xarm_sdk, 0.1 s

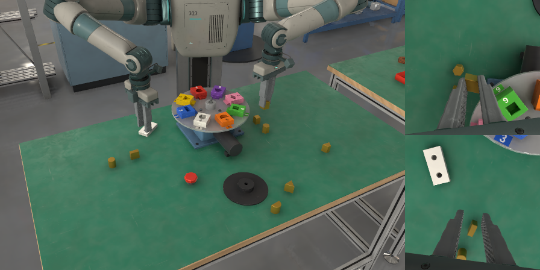R 572 -279 934, -2 0 -100, 81 59 -1, 32. L 534 169 983, 0 0 -100, 57 -82 0, 19. Base. Camera 1648 -222 1717, -78 11 -61, 13 99 2
right.set_servo_cartesian([571.9, -278.5, 933.8, -179.3, -0.7, 126.1])
right.set_gripper_position(210)
left.set_servo_cartesian([533.9, 168.9, 982.9, 179.9, -0.1, 34.7])
left.set_gripper_position(128)
base.move(0.0, 0.0, 0.0)

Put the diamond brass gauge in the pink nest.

right.set_servo_cartesian([606.3, -315.8, 896.7, -179.3, -0.1, 113.6])
left.set_servo_cartesian([483.3, 118.1, 1015.1, 180.2, 0.4, 9.2])
left.set_gripper_position(0)
base.move(0.0, 0.1, 0.0)
